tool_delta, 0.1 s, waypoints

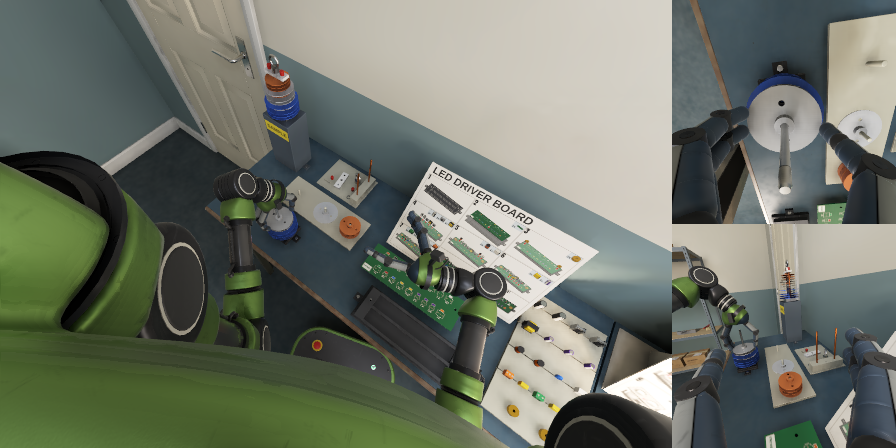R 140 627 296, -62 0 78, 78 0 62, 126, tips 0 -75 146, 12 74 147, -12 74 147. L -177 752 417, -1 100 1, 78 0 63, 78, tips 0 48 145, 12 -46 147, -12 -47 147. Camera 848, 0 89 46, 100 0 0

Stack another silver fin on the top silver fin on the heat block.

R501500500500501500500t500500500i500500500m500500500 L499502498500500500499t500499500i500499500m500500500
